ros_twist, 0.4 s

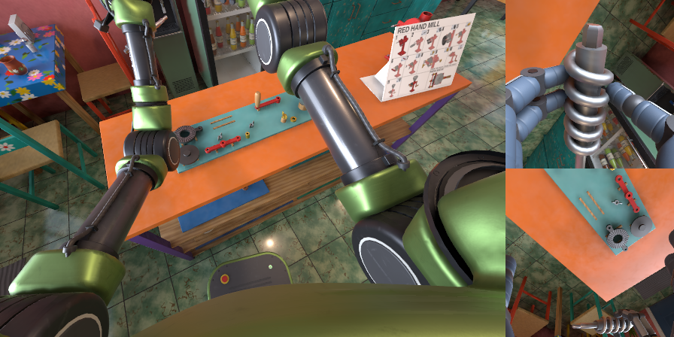R 773 -118 459, -10 11 -99, -94 32 13, 126, tips 0 -75 146, 12 74 147, -12 74 147. L 806 183 348, 42 13 -90, 64 65 40, 30, tips 0 22 143, 12 -25 146, -12 -25 146. Base. Camera 103 -15 673, 49 -12 -87, -23 -97 0

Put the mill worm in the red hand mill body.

right_twist: {linear: {x: -0.001, y: 0.005, z: 0.001}, angular: {x: -0.01, y: 0.00, z: 0.00}}
right_gripper: {position: 0.126}
right_thumb: {thumb_x: 0.000, thumb_y: 0.000, thumb_z: 0.000}
right_index: {index_x: 0.000, index_y: 0.000, index_z: 0.000}
right_middle: {middle_x: 0.000, middle_y: 0.000, middle_z: 0.000}
left_twist: {linear: {x: -0.001, y: 0.005, z: 0.000}, angular: {x: -0.01, y: 0.00, z: 0.00}}
left_gripper: {position: 0.015}
left_thumb: {thumb_x: 0.000, thumb_y: 0.003, thumb_z: 0.004}
left_index: {index_x: 0.000, index_y: 0.000, index_z: -0.003}
left_middle: {middle_x: 0.000, middle_y: 0.000, middle_z: 0.000}
cmd_vel: {linear: {x: 0.028, y: -0.097}, angular: {z: -0.070}}
